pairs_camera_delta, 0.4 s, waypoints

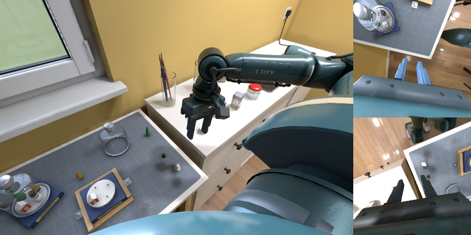R 64 44 494, -7 78 62, -85 27 -44, 45. L -396 233 240, 0 72 69, 64 53 -55, 26. Base. Camera 532, 0 -72 -69

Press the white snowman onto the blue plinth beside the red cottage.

R: position x=-63 y=+83 z=+24 rotation rx=+6.3 ry=-3.2 rz=-8.3 | L: position x=+0 y=+0 z=+0
